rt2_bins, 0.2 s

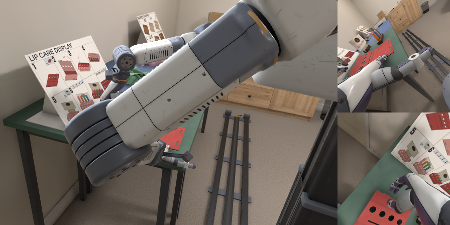R 566 -134 866, -42 -4 -91, 90 9 -42, 22, tips 15 29 124, 24 65 125, 6 65 125, -10 41 66, -22 39 60. L 341 -27 765, 0 -12 -99, -23 97 -12, 96, tips 123 -21 42, 27 -149 90, 4 -162 90, -19 -151 89, -41 -122 87. Base. Camera 113 626 1350, 28 -84 -46, -93 -36 10

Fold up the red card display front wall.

0 124 130 116 128 128 136 197 128 128 128 128 128 128 128 128 128 128 128 128 128 128 128 128 128 128 128 128 128 0 128 128 128 128 128 128 129 129 129 128 128 128 127 125 124 128 128 128
